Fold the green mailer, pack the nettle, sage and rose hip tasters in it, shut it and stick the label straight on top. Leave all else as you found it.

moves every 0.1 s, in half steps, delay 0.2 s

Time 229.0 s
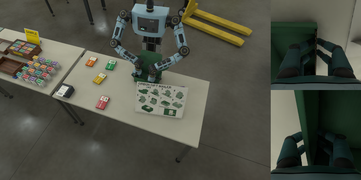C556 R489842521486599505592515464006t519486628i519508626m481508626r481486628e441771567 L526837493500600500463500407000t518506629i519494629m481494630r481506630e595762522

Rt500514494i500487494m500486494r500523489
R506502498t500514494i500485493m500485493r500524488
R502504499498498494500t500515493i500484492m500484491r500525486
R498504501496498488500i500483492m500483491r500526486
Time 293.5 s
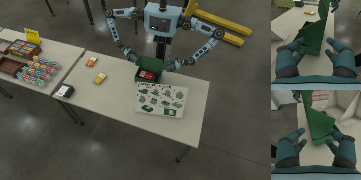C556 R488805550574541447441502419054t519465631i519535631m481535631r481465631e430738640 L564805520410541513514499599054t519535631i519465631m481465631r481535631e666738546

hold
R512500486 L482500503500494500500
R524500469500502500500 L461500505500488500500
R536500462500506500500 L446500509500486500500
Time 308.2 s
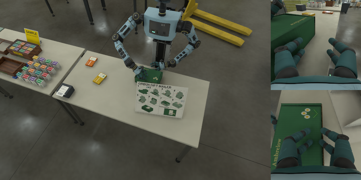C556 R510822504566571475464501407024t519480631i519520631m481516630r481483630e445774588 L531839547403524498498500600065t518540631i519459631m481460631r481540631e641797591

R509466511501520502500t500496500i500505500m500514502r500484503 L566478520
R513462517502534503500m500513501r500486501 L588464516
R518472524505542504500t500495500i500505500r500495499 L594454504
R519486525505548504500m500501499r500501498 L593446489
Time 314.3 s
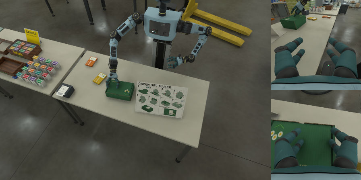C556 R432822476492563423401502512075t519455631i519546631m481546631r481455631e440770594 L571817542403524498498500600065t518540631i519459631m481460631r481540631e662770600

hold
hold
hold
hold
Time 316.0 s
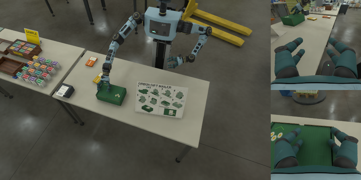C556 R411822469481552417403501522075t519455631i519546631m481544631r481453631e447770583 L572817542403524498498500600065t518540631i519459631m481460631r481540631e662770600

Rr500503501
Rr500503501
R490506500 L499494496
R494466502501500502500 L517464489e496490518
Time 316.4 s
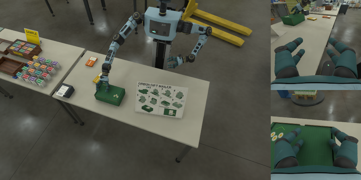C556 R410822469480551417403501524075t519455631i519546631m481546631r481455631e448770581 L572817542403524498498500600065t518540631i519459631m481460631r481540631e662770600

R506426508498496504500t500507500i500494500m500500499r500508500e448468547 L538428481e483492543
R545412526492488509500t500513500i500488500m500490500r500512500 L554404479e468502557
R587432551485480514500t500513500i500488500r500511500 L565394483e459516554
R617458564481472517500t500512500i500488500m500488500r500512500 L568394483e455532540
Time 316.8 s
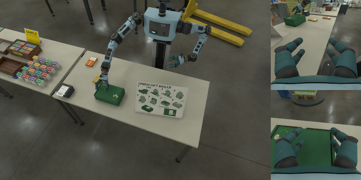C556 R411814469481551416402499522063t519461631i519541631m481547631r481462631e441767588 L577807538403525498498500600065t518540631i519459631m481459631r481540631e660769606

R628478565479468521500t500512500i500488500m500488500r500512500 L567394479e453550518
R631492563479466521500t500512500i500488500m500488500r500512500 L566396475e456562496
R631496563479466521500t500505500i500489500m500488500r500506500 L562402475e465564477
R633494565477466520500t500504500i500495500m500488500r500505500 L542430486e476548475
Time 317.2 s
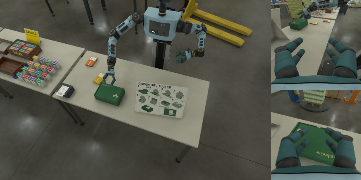C556 R429808479488541409401490508037t519475631i519529631m481535631r481474632e437771602 L588790535403525498498500600065t518540631i519459631m481459631r481541631e654773611

R631492566477466520500t500501500i500499500m500495500 L522464496500502503500
R630494567479466521500t500507498i500491497m500492497r500512496
R630494567479466521500t500501500i500498500m500495500r500501500
R630496564479466521500t500504499i500492498m500491498r500507498
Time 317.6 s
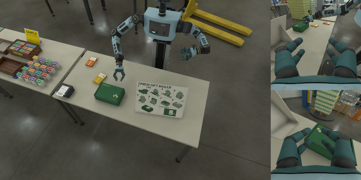C556 R453807490502529404403477491025t519480631i519521631m481524631r481480631e439779616 L594779532403525498498500600065t518540631i519459631m481459631r481541631e650781608

R630494564479466521500t500498501i500502501m500498501r500496501
R630496564479468521500t500498501
R628494565479468521500m500502501
R630494564477466520500
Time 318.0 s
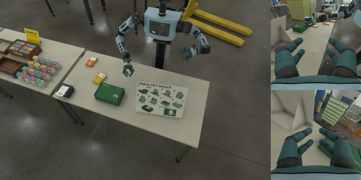C556 R476806501518518403411462476018t519483630i519517630m481518630r481484630e445786626 L594779532403524499499500600065t518540631i519459631m481459631r481541631e650781608

R630494564479466521500
R630496564479466521500
R630496564479466521500
R630494564479466521500
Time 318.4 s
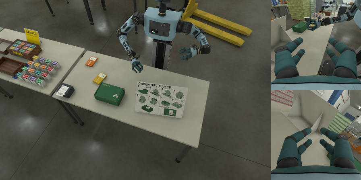C556 R499806512534510407422448466022t519481631i519519631m481519631r481481631e451791633 L594779532403524499499500600065t518540631i519459631m481459631r481541631e650781608

R630494564479466521500
R627496564480466520500
R627494564480466520500
R627494564480466520500
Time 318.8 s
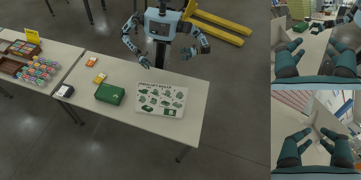C556 R522805523551505414437433459022t519481631i519519631m481519631r481481631e456794636 L594779532403524499499500600065t518540631i519459631m481459631r481541631e650781608

R630494564479466521500
R630494564479466521500
R628496565480464523500
R627496564480464523500e498506416
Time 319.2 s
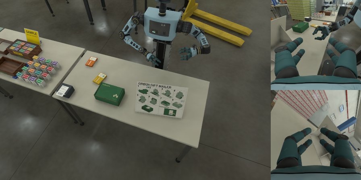C556 R545804534566502425455421458022t519481631i519519631m481519631r481481631e458796633 L594779532403524499499500600065t518540631i519459631m481459631r481541631e650781608

R627496564481464522500e503506399
R627496564481466522500e515504388
R620496562481468522500
R582498545487476515500
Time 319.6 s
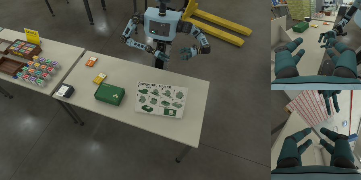C556 R568803545579503438473412461022t519481631i519519631m481519631r481481631e460798621 L595779532403524499499500600065t518540631i519459631m481459631r481541631e650781608

R542500526
R510502510498492504500
hold
R498500501
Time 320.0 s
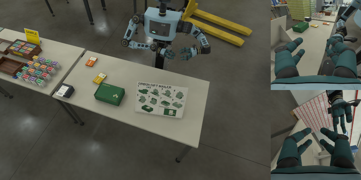C556 R582802551585506448485407465022t519481631i519519631m481519631r481481631e464799608 L595779532403524499499500600065t518540631i519459631m481459631r481541631e650781608

hold
hold
B499502498
B496506495
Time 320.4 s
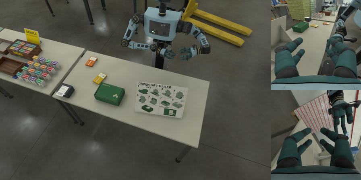C556 R582802552586506449486407465022t519481631i519519631m481519631r481481631e463799606 L595779532403524499499500600065t518540631i519459631m481459631r481541631e650781608

B493511492
B490516489
B487520486
B485524483
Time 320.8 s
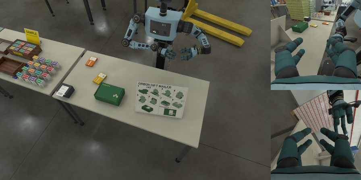C556 R584802552585506447485407465022t519481631i519519631m481519631r481481631e466799607 L596779532403524500500500600065t518540631i519459631m481459631r481541631e653781607

B482528480
B480532477
B478536474
B476540471
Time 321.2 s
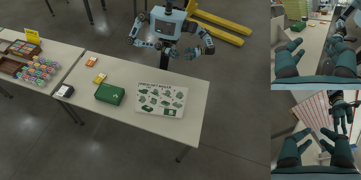C556 R594802553582506443484407466022t519481631i519519631m481519631r481481631e478799614 L605779533403524506506500600065t518540631i519459631m481459631r481541631e664781604

B473543469
B471546467
B470549465
B469553462
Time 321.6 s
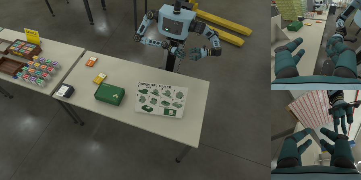C556 R609802553576506436481407468022t519481631i519519631m481519631r481481631e498799624 L618779532404524514515500599065t518540631i519459631m481459631r481541631e683781598

B467555461
B466557459
B465559458
B464561457
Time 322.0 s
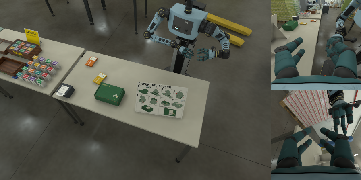C556 R632802551567506426477407471022t519481631i519519631m481519631r481481631e533799637 L638779529407524527528500596065t518540631i519459631m481459631r481541631e713781585

B463562456
B463562455
B462563455
B462563455
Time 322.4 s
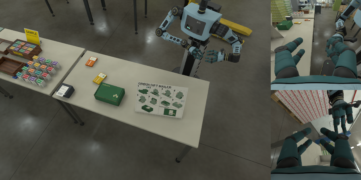C556 R651802546558506419473407474022t519481631i519519631m481519631r481481631e559799643 L654779524411524538539500592065t518540631i519459631m481459631r481541631e732781573

B462563455
B463563455
B463562456
B463561457
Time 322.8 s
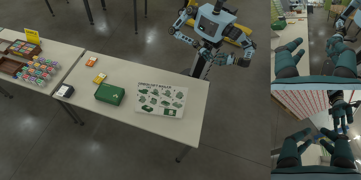C556 R673802538546506412470407477022t519481631i519519631m481519631r481481631e595799646 L673779515417524550551500586065t518540631i519459631m481459631r481541631e757781553

B464560457
B466558458
B467556460
B468553462
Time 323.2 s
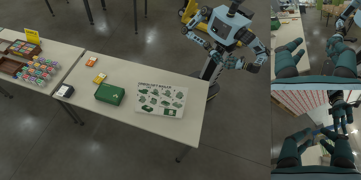C556 R693802528534507406467407482022t519481631i519519631m481519631r481481631e630799645 L690779505424524560562500578065t518540631i519459631m481459631r481541631e778781531

B469550464
B471548466
B473545468
B475541471
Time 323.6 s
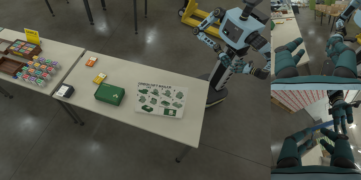C556 R708802516523507403465407485022t519481631i519519631m481519631r481481631e660799640 L703779494431524569571500571065t518540631i519459631m481459631r481541631e794781510

B477537473
B479534476
B481530478
B484525481
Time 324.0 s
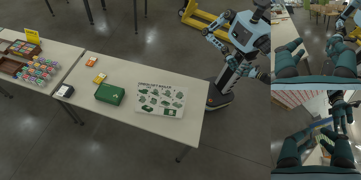C556 R720802505514507401464407489022t519481631i519519631m481519631r481481631e688799633 L713779484438524575577500564065t518540631i519459631m481459631r481541631e806781488

B487521485
B489517488
B492513491
B495508494
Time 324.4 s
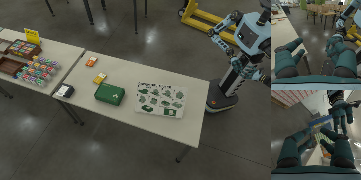C556 R726802500509507401464407491022t519481631i519519631m481519631r481481631e698799629 L717779479442524578580500560065t518540631i519459631m481459631r481541631e810781480

B497503497
B499502499
B501504499
B501507497
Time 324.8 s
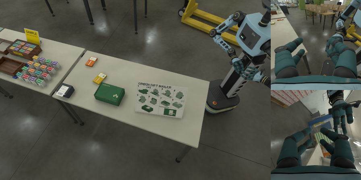C556 R727802498508507401464407491022t519481631i519519631m481519631r481481631e703799627 L719779477443524579581500559065t518540631i519459631m481459631r481541631e812781476

B501510496
B501513495
B502516493
B502519492
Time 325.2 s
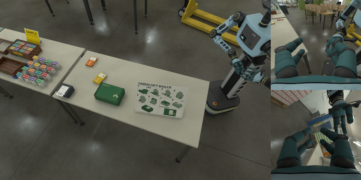C556 R727802495507506400463407491022t519481631i519519631m481519631r481481631e704799625 L718779474444524579581500558065t518540631i519459631m481459631r481541631e812781472

B502522491
B503525490
B503528488
B503531487
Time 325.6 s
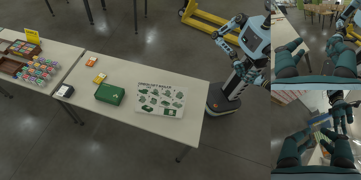C556 R727802488504506400463407492022t519481631i519519631m481519631r481481631e706799618 L717779467446524580583500556065t518540631i519459631m481459631r481541631e811781463

B504533486
B504536485
B504539484
B505541483
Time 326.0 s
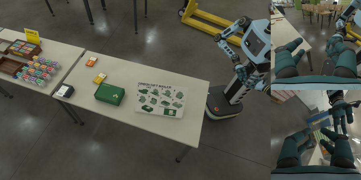C556 R726802475500506400463407494022t519481631i519519631m481519631r481481631e710799607 L715779455449524583585500552065t518540631i519459631m481459631r481541631e809781448

B505543482
B505546481
B506549480
B506551479
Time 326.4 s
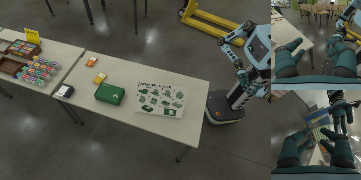C556 R723802459495506400463407496022t519481631i519519631m481519631r481481631e715799592 L712779439454524585588500548065t518540631i519459631m481459631r481541631e805781428

R500500500 B506552478
B506554477
B507556477
B507558476
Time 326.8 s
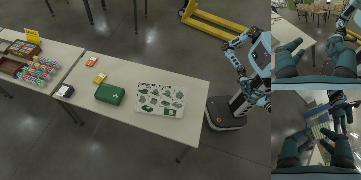C556 R720802439488507401462407498022t519481631i519519631m481519631r481481631e720799573 L707779420459524588591500542065t518540631i519459631m481459631r481541631e799781404

B507560475
B508561475
B508562474
B508564473
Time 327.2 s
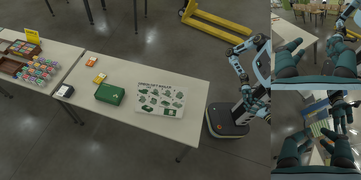C556 R714802417481506402462407501022t519481631i519519631m481519631r481481631e724799550 L700779399466524591594500535065t518540631i519459631m481459631r481541631e791781376

B508565473
B508566473
B508567473
B508567472
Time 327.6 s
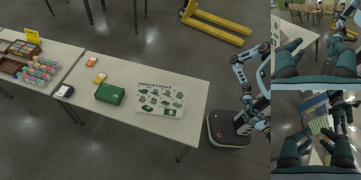C556 R705802393473507404463407504022t519481631i519519631m481519631r481481631e726799526 L690779376473524593596500527065t518540631i519459631m481459631r481541631e779781346

B508567472
B508568471
B509569471
B509569472
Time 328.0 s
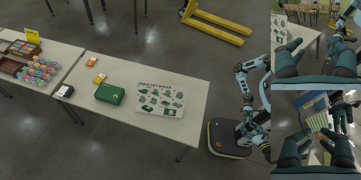C556 R695802369465507407463407507022t519481631i519519631m481519631r481481631e727799499 L678779354482524595598500519065t518540631i519459631m481459631r481541631e764781316

B509569472
B508568471
B508568471
B508568472
